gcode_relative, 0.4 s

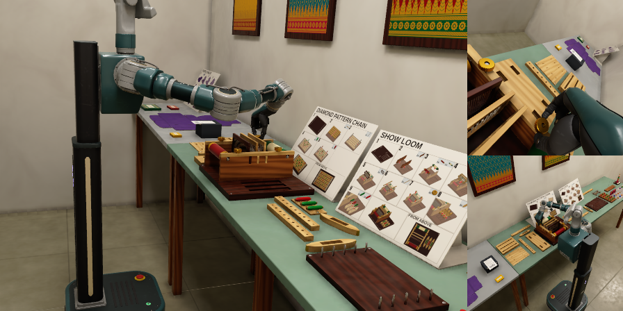R 573 -108 944, 0 0 -100, -26 97 0, 16, tips 15 25 124, 16 68 125, 6 45 64, -10 42 58, -22 41 53. Base. Camera -187 -1879 1348, 34 91 -25, 94 -33 5

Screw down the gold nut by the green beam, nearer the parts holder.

G91 G1 X0.1 Y-0.1 Z0.0 A0.0 B0.0 C0.0 S6.0
M100 (thumb) -15.0 9.5 0.1
M100 (index) 14.5 -9.5 0.2
M100 (middle) 0.0 -0.1 1.6
M100 (ring) 0.1 -0.3 3.1
M100 (little) 0.9 -0.1 2.1
